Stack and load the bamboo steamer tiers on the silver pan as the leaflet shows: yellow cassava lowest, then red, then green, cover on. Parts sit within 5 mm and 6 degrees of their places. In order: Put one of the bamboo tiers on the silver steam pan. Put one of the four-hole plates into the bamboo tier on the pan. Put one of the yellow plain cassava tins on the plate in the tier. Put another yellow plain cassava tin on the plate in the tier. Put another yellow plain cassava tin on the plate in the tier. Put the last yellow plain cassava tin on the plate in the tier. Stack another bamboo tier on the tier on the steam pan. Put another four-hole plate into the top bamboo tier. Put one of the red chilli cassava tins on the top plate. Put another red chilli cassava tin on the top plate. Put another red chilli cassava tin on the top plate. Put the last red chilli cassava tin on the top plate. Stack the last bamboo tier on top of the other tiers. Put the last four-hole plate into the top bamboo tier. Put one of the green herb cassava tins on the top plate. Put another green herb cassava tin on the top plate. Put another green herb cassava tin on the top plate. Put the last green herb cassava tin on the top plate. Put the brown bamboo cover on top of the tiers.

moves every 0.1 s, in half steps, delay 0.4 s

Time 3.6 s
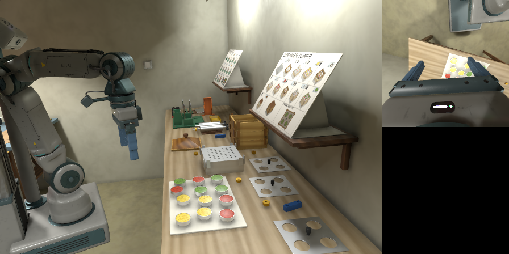C517 R453567421500600500458500591110e369511445

hold
R500496500
R500482500e500482500
R500466500e500464500
R500452500e500452500
R500444500e502454501
R500448500e502456501
R500454500e500456500
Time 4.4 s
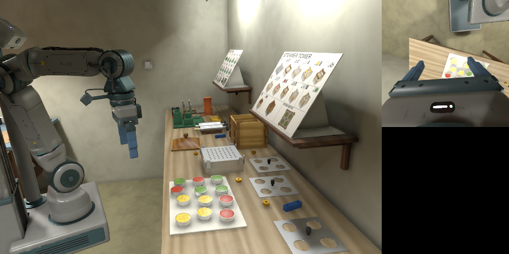C517 R453563421500600500458500591110e369507445

R500456500e500456500
R500454500e500456500
R500458500e500456500
R500468500e500456500
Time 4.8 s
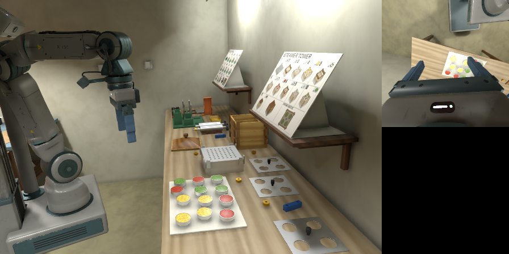C517 R453553421500600500458500591110e369498445

R500482500e500468500
Re500488500
hold
hold
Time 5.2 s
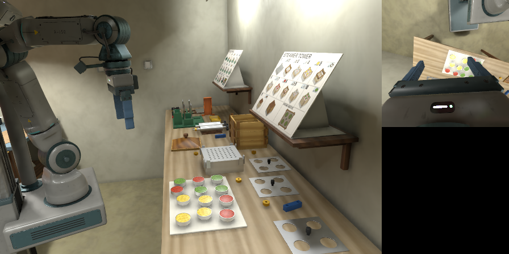C517 R453544421500600500458500591110e369489445

hold
hold
B501500502
B502500507
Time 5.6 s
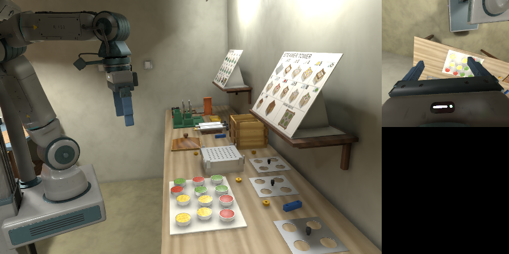C517 R453544421500600500458500591110e369487445

B504500514
B505500522
R501500503 B507500528
B509500534
B511500539
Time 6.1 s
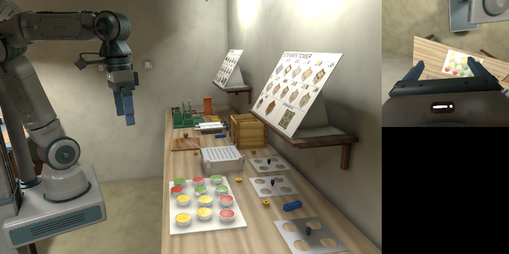C517 R455544422500600500456500590110e370487445

B512501545
B514501550
B515501555
B517501559
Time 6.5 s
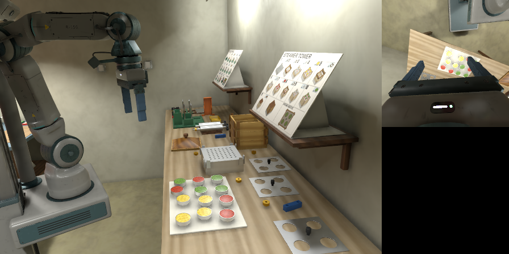C517 R461544432500600500449500586110e374487447

B518501565
B519501570
R501500503 B520501574
B522502578
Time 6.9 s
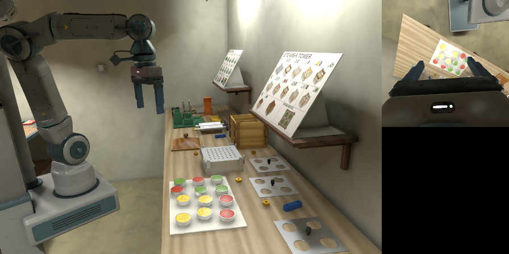C517 R469544450500600499436500577110e381487452

B523502581
B523502584
B523502585
B524502588
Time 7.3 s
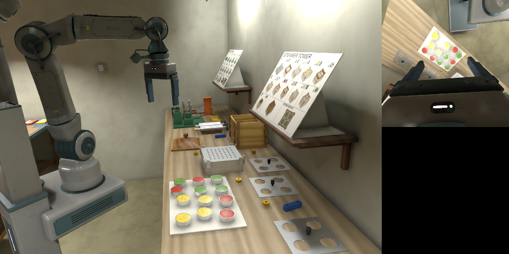C517 R476544476500600500422500562110e390487459

B525502590
B525502591
B525502591
B525503591
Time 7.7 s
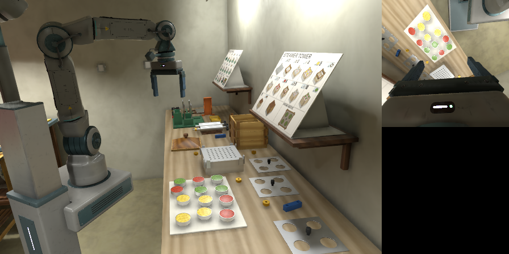C517 R478544507500600499409500542110e398487470

B525503591
B525503590
B525502587
B524502586
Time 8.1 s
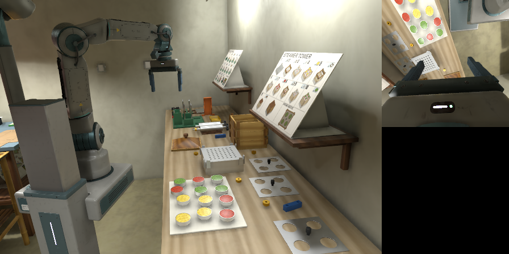C517 R471544540500600500401500517110e403487484

B524502585
B523502584
B522502581
B521502577
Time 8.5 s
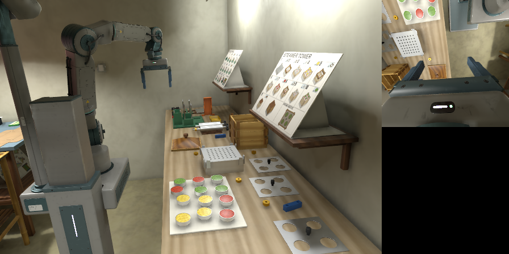C517 R456544569500600499400500491110e404487498

B520502573
B519502568
B518502565
B517502560
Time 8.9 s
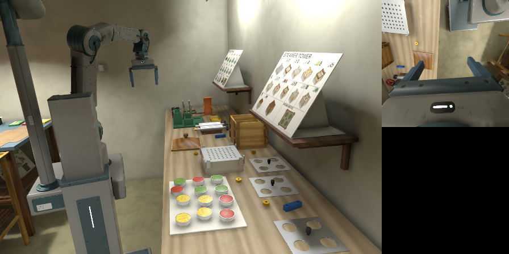C517 R436544592500600500405500468110e403487511

B515502555
B513502549
B512502544
R501500498 B511501538
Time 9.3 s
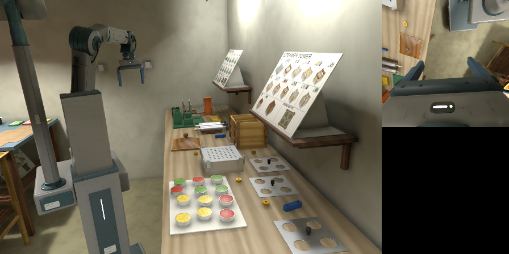C517 R417544607501600500413500451110e399487521

B509501532
R503500499 B507501526
B505501521
B504501515
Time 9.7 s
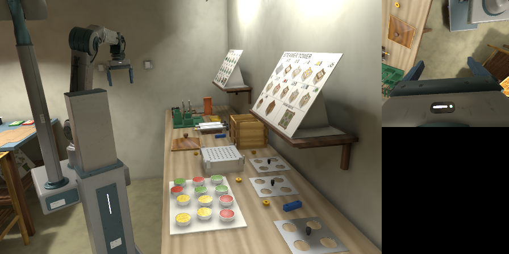C517 R402544615501600500420500440110e396487527

B502501509
B501501503
B500501498
B501501494
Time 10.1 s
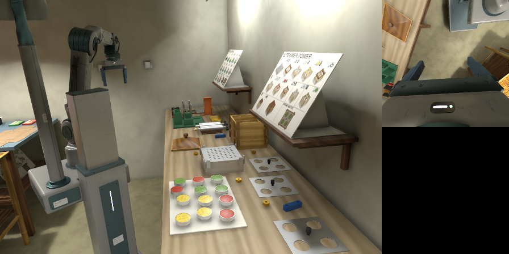C517 R395544617501600500423500436110e394487529

B502501488
B503501483
B503501478
R502500501 B504501474
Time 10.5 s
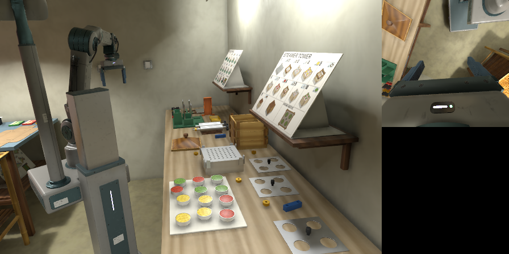C517 R395544618501600500423500436110e394487530

B505501471
B506501467
R500500500 B506501462
B507501457
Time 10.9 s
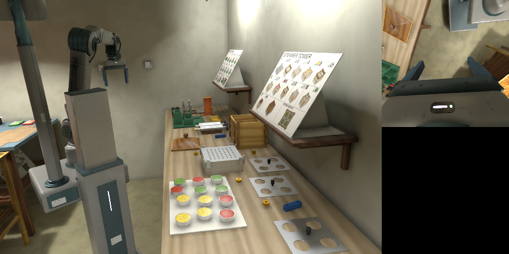C517 R399544618501600500420500440110e393487530

B508501454
B509501450
B509501445
B510501440
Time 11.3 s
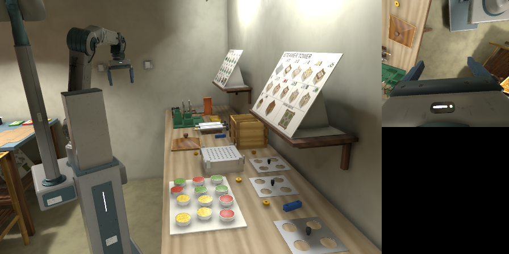C517 R407544617501600500415500448110e392487530

B510500437
R500500500 B511500434
B512500430
B513500428
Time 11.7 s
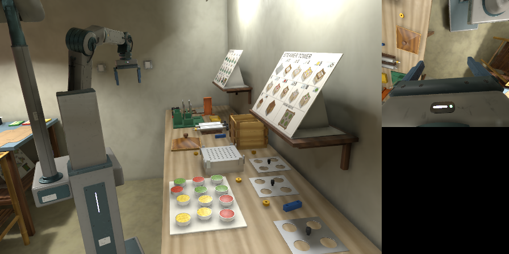C517 R418544615500600500408500460110e391487531

B513500424
B514500421
B514500418
B514500414
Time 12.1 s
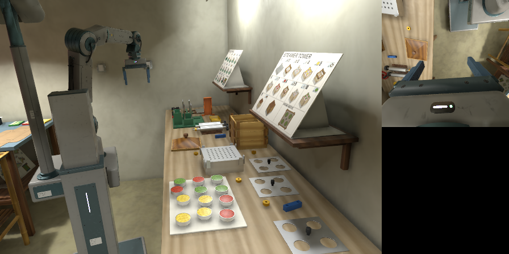C517 R431544610500600500403500477110e390487532

B515500411
B515500410
B516500408
B516499405
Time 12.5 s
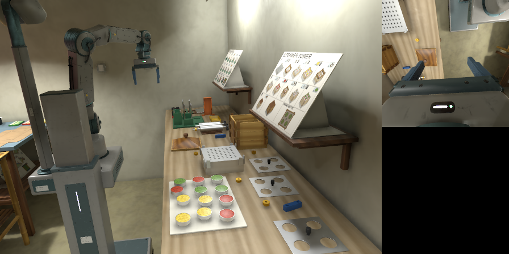C517 R445544602500600500400500498110e389487534

R501500498 B516499404
B516499402
B516499402
B517499400
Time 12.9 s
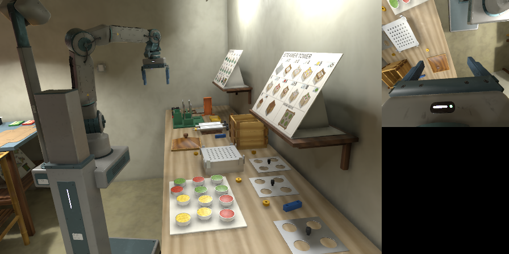C517 R458544589500600500402500521110e388487537

B517499399
B517499398
B517499398
B518499397
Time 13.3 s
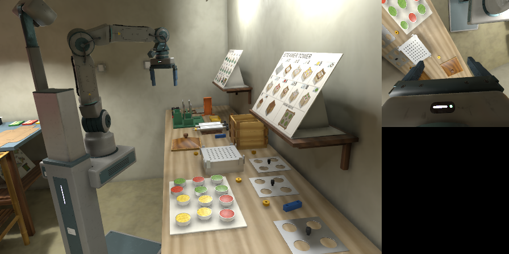C517 R469544572500600499411500545110e388487539

B518499397
B517499396
B517499397
B517499398
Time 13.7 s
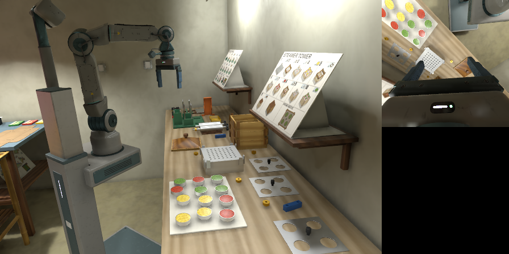C517 R475544552500600500426500567110e388487542

B517499399
B517499399
B517499400
B517499401
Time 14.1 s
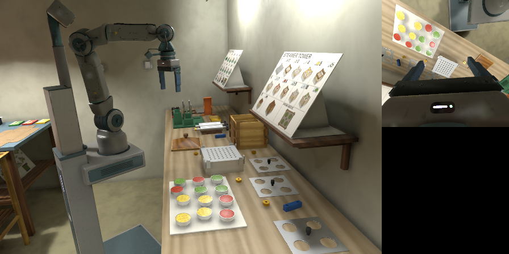C517 R476544531500600500446500584110e389487544

B517499402
B516499405
B516499406
B516499409
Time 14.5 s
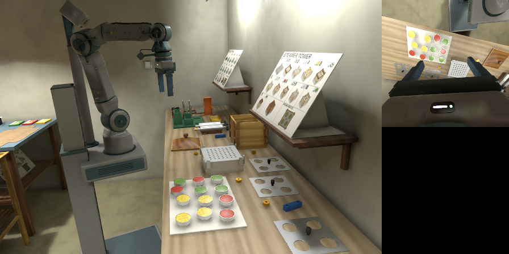C517 R472544511500600500470500595110e391487546

B515499411
B515499413
B514499415
B514499419
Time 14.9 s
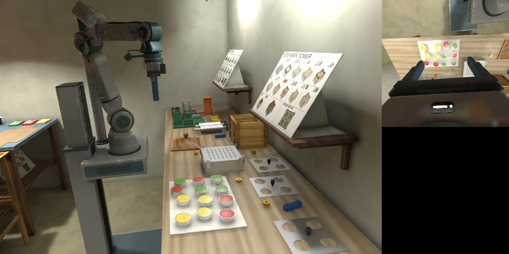C517 R463544494500600500494500600110e393487548

B513499421
B513499425
B513499428
B512499432
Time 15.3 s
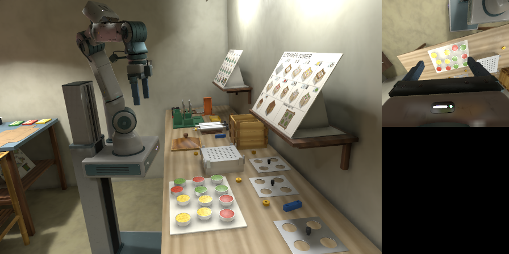C517 R451544481499600500517500599110e395487549

B511499435
B511499438
B510499443
R503500499 B510499447
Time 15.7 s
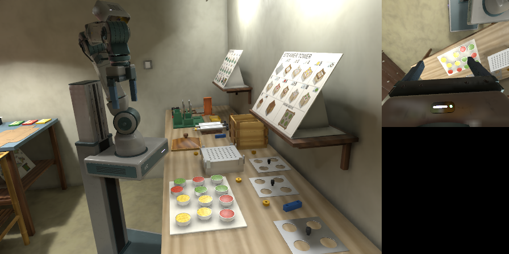C517 R439544471499600500535500594110e397487549

B509499451
B508499454
B507499458
B506499463
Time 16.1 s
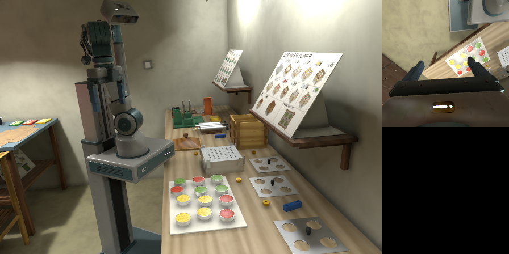C517 R428544466499600500550500587110e399487549

B506499468
R502500501 B505499472
B505500476
B504500480
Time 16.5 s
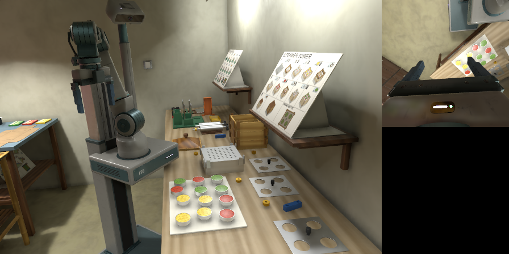C517 R419544463499600500560500580110e400487549

B503500484
B502500488
B501500493
hold
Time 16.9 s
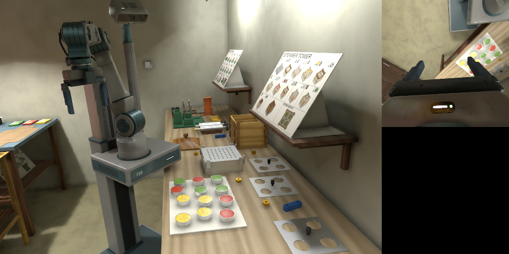C517 R413544461499600500566500576110e401487548

hold
hold
R516490501500498500460 B500500500
R537482504500498500460
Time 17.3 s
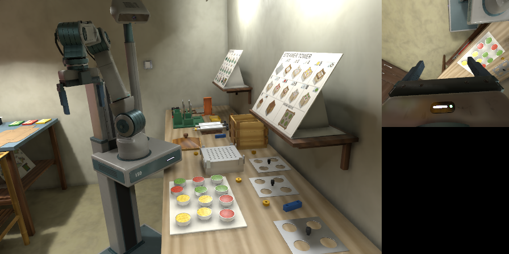C517 R411544461499600500567500574110e401487548

R569480508498496499460
R595482513499494497468
R610486518499490497500
R615490522501490498500
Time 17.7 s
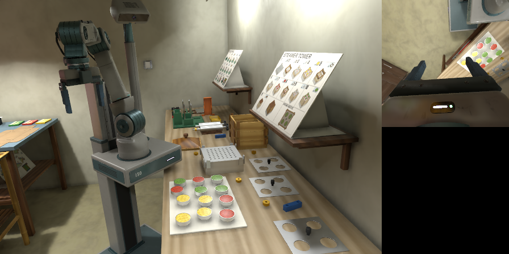C517 R415542461499600500567500574072e402487548

R616494524499490497500
R616496526499490497500
R614496530499490497500
R614498532499490497500
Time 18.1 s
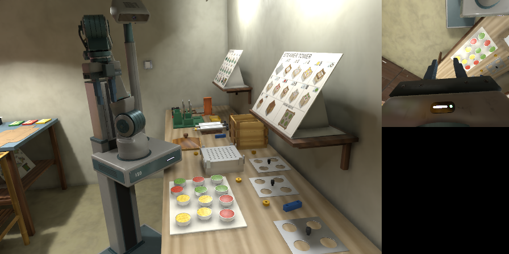C517 R436539464500600499562500578040e405486547

R615500534499490497500
R612500537499490497500
R610502543499490497500
R609502547499490496500
